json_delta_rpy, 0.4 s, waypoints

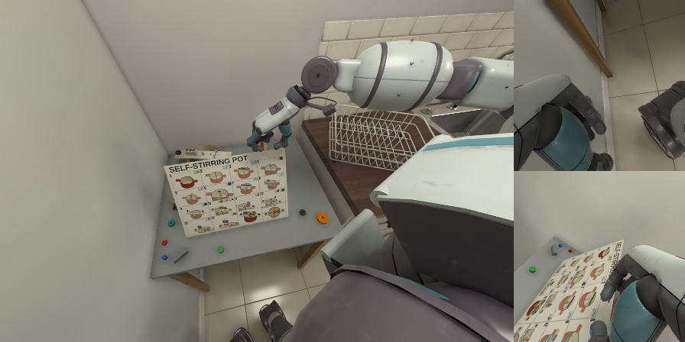R 430 -327 1117, 2 3 -100, 42 91 4, 18, tips 24 31 134, 26 85 135, 9 54 93. L 79 221 561, -45 -1 -89, -89 0 45, 30, tips 21 -33 153, 30 -83 154, 6 -83 155. Base. Head -36 51. Camera 105 -45 1532, 51 -37 -78, -59 -81 0

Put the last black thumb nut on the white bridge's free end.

{"right": {"position": {"x": -73.8, "y": -42.7, "z": -46.7}, "rotation": {"roll": 0.0, "pitch": 0.7, "yaw": 0.0}, "thumb": {"thumb_x": 0.2, "thumb_y": -0.5, "thumb_z": -0.1}, "index": {"index_x": 0.0, "index_y": -0.2, "index_z": 0.0}, "middle": {"middle_x": 0.0, "middle_y": 0.0, "middle_z": -0.3}}, "left": {"position": {"x": -0.3, "y": 0.0, "z": -0.1}, "rotation": {"roll": 0.1, "pitch": 0.0, "yaw": 0.0}, "thumb": {"thumb_x": 0.0, "thumb_y": 0.2, "thumb_z": 0.0}, "index": {"index_x": 0.0, "index_y": -0.7, "index_z": 0.2}, "middle": {"middle_x": 0.0, "middle_y": 0.2, "middle_z": 0.4}}, "base": {"forward": -0.1, "left": 0.0, "turn_left": 0.0}}
